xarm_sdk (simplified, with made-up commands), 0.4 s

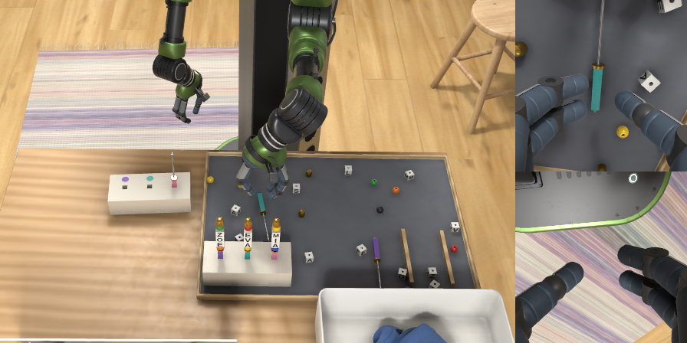R 73 -198 548, 0 -1 -100, 100 0 0, 27, tips 0 -23 145, 12 22 147, -12 22 147. L 414 367 899, 3 0 -100, 74 -67 2, 21, tips 0 20 146, 12 -18 146, -12 -18 146. Base. Camera 1254 1034 2102, -53 -43 -73, -65 76 2
right.set_servo_cartesian([73.3, -198.4, 547.9, 179.9, 0.3, 90.2])
right.set_gripper_position(184)
right.move_thumb(0.0, -22.9, 145.5)
right.move_index(11.5, 21.6, 146.7)
right.move_middle(-11.5, 21.6, 146.7)
left.set_servo_cartesian([414.2, 366.9, 899.3, 178.8, -1.2, 47.7])
left.set_gripper_position(141)
left.move_thumb(0.0, 19.8, 145.8)
left.move_index(11.5, -18.3, 146.2)
left.move_middle(-11.5, -18.2, 146.2)
base.move(0.0, 0.0, 0.0)

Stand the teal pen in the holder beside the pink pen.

right.set_servo_cartesian([73.4, -198.4, 547.8, 179.8, 0.3, 90.2])
right.set_gripper_position(183)
right.move_thumb(0.0, -23.1, 145.6)
right.move_index(11.5, 21.2, 147.1)
right.move_middle(-11.5, 21.2, 147.1)
left.set_servo_cartesian([410.6, 368.4, 890.5, 180.2, 0.3, 48.9])
left.set_gripper_position(143)
left.move_thumb(0.0, 20.1, 145.7)
left.move_index(11.5, -18.4, 146.1)
left.move_middle(-11.5, -18.3, 146.1)
